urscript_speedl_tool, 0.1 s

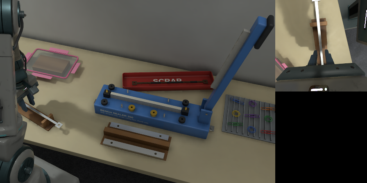R -389 901 723, 1 100 1, -55 1 -84, 26. Base. Camera 951, 1 75 66, 100 -2 0

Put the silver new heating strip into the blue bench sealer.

speedl(in_tool([0.003, 0.003, 0.002, 0.00, 0.00, 0.00]), a=5)
rq_move(207)
set_base([0.000, 0.000, 0.00])
